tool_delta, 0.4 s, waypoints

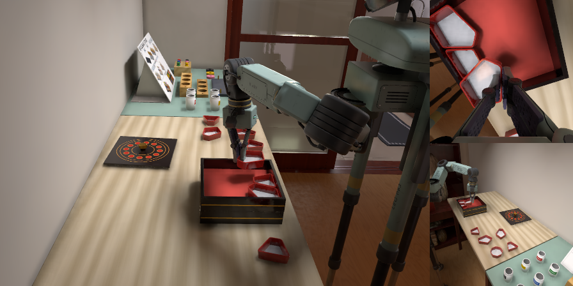R 95 497 976, 8 100 -5, -92 9 38, 2. Base. Camera 621, 2 43 90, 100 -4 0

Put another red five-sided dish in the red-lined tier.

R480482508501499495498 B500500500
